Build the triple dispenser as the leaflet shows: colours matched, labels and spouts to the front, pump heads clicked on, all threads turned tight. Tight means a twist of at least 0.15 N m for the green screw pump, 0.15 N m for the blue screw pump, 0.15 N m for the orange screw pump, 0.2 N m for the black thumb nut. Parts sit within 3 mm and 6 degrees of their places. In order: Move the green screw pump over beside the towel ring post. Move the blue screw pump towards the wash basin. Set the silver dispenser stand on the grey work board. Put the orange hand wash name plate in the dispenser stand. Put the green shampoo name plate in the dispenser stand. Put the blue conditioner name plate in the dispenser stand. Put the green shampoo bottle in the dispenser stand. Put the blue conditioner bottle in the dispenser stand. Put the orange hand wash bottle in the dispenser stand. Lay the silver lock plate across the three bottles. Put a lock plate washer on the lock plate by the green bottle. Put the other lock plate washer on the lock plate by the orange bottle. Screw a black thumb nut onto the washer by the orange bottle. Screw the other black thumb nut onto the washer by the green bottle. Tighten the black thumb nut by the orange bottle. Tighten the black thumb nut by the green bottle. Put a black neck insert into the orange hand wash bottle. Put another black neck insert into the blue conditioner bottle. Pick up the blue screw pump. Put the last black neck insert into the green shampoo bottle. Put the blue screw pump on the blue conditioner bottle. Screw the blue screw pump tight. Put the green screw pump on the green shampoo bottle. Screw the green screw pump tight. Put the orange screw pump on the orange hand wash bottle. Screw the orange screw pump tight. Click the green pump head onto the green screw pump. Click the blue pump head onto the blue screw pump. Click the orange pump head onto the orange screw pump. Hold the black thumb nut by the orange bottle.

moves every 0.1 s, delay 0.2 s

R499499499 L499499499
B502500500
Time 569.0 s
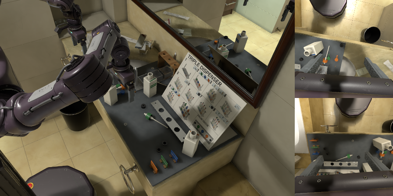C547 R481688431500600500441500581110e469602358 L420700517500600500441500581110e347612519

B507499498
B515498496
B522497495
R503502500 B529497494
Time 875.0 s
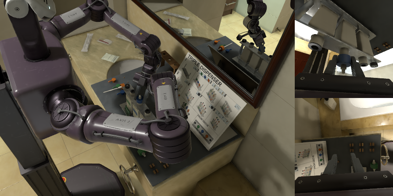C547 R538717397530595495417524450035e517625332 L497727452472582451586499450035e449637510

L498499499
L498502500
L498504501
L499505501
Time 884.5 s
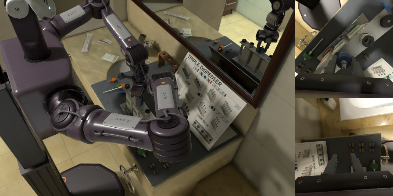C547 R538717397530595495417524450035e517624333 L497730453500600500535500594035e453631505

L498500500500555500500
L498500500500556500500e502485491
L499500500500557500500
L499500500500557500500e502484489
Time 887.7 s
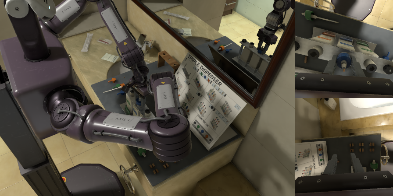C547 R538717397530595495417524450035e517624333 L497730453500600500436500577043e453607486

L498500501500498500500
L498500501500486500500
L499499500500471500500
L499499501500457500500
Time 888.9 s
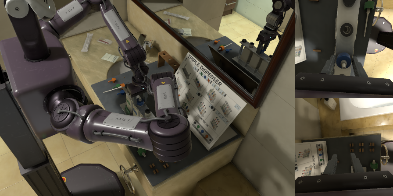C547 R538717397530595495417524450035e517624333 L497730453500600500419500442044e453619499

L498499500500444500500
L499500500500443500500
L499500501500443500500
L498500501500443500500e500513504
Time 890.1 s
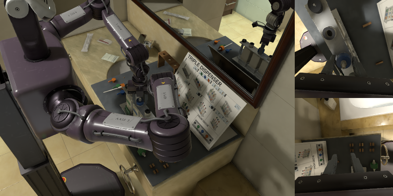C547 R538717397530595495417524450035e517624333 L498730453500600500600500510044e453633505

L499500500500445500500
L498499500500455500500e500504501
L498500501500468500483e501496498
L499499501500483500500
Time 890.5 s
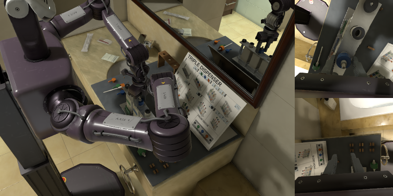C547 R538717397530595495417524450035e517624333 L498730453500600500557500582044e453633505

hold
hold
hold
hold
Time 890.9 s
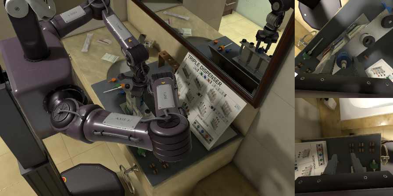C547 R538717397530595495417524450035e517624333 L497730453500600500530500595040e453632505

L498500500500502500500
L498500500500514500500e501494497
L498500500500529500500
L498500500500543500500
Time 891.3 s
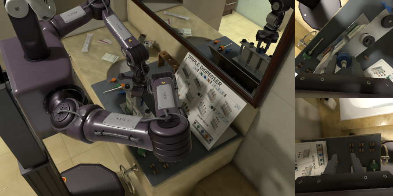C547 R538717397530595495417524450035e517624333 L497730453500600500531500595035e453632505

L499500500500552500500e501486494
L499500500500556500500
L499500500500557500500
L498500500500557500500e501484491
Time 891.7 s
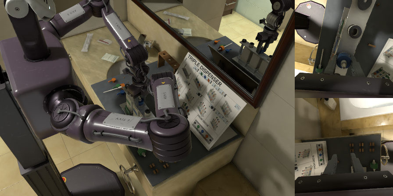C547 R538717397530595495417524450035e517624333 L497730453500600500580500560035e453627502

L498500500500557500500
L499500500500557500500e501484488
L499499500500557500500
L499499500500557500500
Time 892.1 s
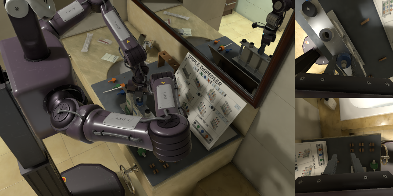C547 R538717397530595495417524450035e517624333 L497730453500600500597500477035e454620498

L499499500500556500500e501485486
L499499500499556499500
L499499500499557499500e500494494
L499499500500557500500e501502501
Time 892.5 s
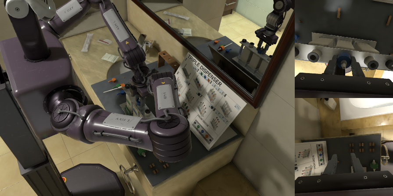C547 R538717397530595495417524450035e517624333 L497730453499600501545501411035e454613492

L499500500500557500500e501504503
L499499501499557499500e500501500
L499499500499556499500e500500500
L499499500500557500500e501503502
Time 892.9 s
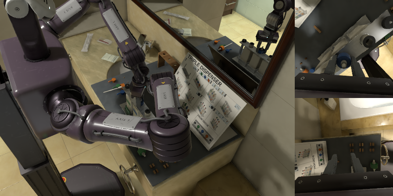C547 R538717397530595495417524450035e517624333 L497731453499600501460500408035e454612491

L499499500500557500500
L499499500500556500500e500498498
L498499500500557500500e501503502
L498500501500559500500e501500499
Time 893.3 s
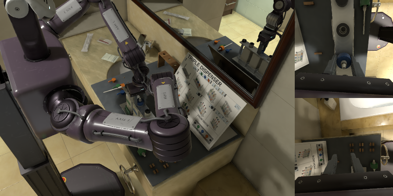C547 R538717397530595495417524450035e517624333 L498731453500600500404500471035e454611491

L499500501500557500500
L499500500500546500500
L499500500500534500500
L499500500500518500500
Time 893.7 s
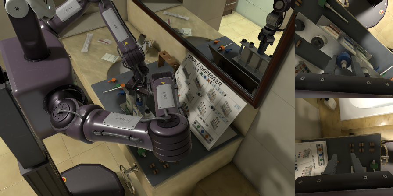C547 R537717397530595495417524450035e517624333 L497731453500600500415500553035e454610489

hold
hold
L499500500499502499511
hold
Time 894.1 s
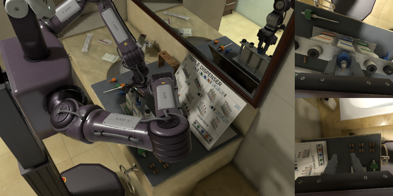C547 R538717397530595495417524450035e517624333 L497731453499600501435499576035e454607487

hold
L499499500500501500500
L498499501
hold
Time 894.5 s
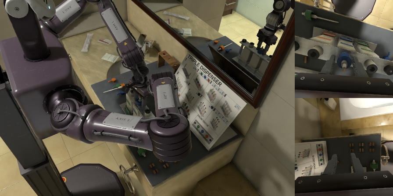C547 R538717397530595495417524450035e517624333 L498731453500600500436500577046e454607487

hold
hold
R493506501502499503519 L499488500
R486514501506499507500 L499476500
